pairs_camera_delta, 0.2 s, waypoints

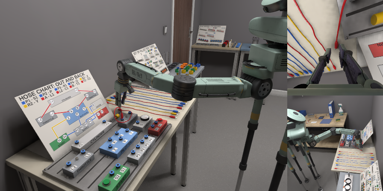R -136 41 1214, -16 81 56, -71 30 -64, 24. Base. Camera 579, -3 -92 -40

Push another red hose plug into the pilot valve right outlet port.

position x=+0 y=+5 z=+1 rotation rx=-0.1 ry=+0.2 rz=+0.1
